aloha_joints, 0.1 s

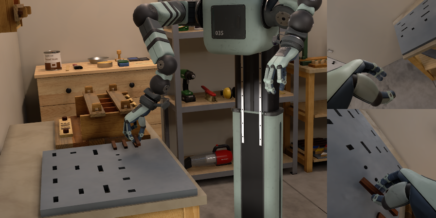R joints 95 1 41 82 63 20 36, 537 -134 70, 0 0 -100, 77 -64 0, 7, tips 12 29 104, 20 48 105, 5 49 105, -9 36 47. L joints 152 22 -25 119 -19 2 -40, 473 348 269, 0 0 -100, -98 19 0, 35, tips 13 -16 104, 20 -63 105, 5 -63 105, -8 -34 55. Torso joints 832. Base. Camera 1725 906 540, -77 -59 -23, -60 80 -5
[2.657, 0.386, -0.438, 2.079, -0.335, 0.028, -0.706, 0.43, 0.013, -0.016, 0.104, 0.020, -0.063, 0.105, 0.005, -0.063, 0.105, -0.008, -0.034, 0.055, 1.665, 0.012, 0.717, 1.440, 1.096, 0.345, 0.624, 0.09, 0.012, 0.029, 0.104, 0.020, 0.048, 0.105, 0.005, 0.049, 0.105, -0.009, 0.036, 0.047, 0.832, 0.000, 0.000, 0.000]

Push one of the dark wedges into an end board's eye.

[2.658, 0.386, -0.438, 2.080, -0.335, 0.028, -0.706, 0.43, 0.013, -0.016, 0.104, 0.020, -0.062, 0.105, 0.005, -0.063, 0.105, -0.008, -0.034, 0.055, 1.705, 0.022, 0.732, 1.477, 1.117, 0.331, 0.633, 0.00, 0.014, 0.044, 0.098, 0.019, 0.041, 0.102, 0.005, 0.042, 0.102, -0.009, 0.036, 0.047, 0.832, 0.000, 0.000, 0.000]
